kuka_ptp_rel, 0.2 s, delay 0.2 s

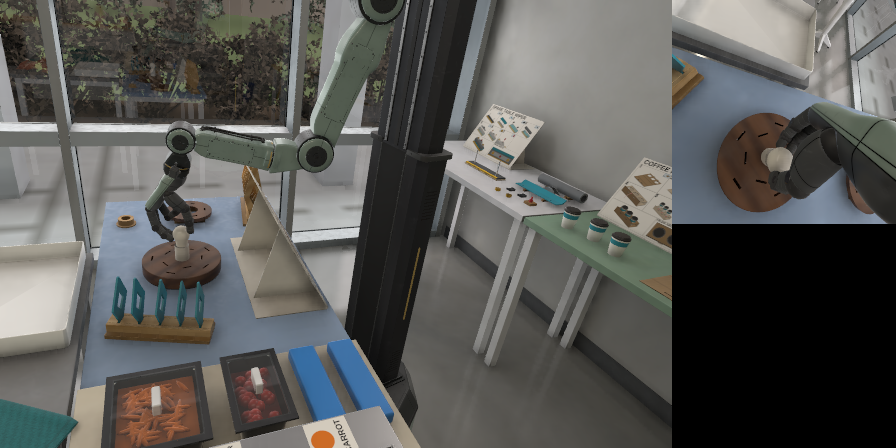R joints 19 12 88 -3 -89 16, 535 -143 879, -36 25 -90, 74 -52 -44, 37, tips 19 25 148, 31 81 149, 8 81 149, -13 49 76. Torso joints 792. Base. Camera 815 974 1486, -52 -73 -44, -84 53 11

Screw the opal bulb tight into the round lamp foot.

PTP_REL {A1 -0.08, A2 -0.24, A3 0.37, A4 -0.66, A5 -0.26, A6 3.50}
GRIP(21.7)
SET_ring({ring_x 0.0, ring_y 1.0, ring_z -2.8})
